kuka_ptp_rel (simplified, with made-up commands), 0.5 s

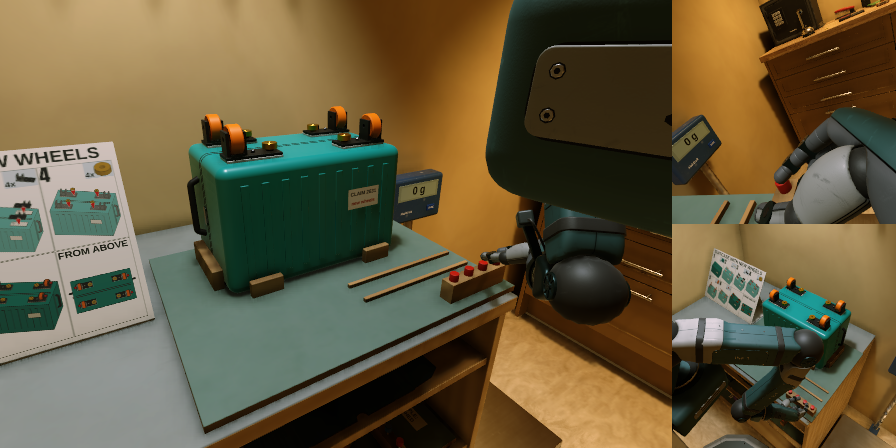R joints 51 96 124 -110 74, 310 -251 90, 88 -17 -43, -20 -98 -1, 12, tips 15 28 125, 15 66 125, 7 43 74. Torso joints 853. Base. Camera 57 334 399, 69 -60 -41, -65 -76 1

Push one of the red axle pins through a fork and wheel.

PTP_REL {A1 0.45, A2 2.20, A3 -1.60, A4 -0.99, A5 1.25}
GRIP(11.7)
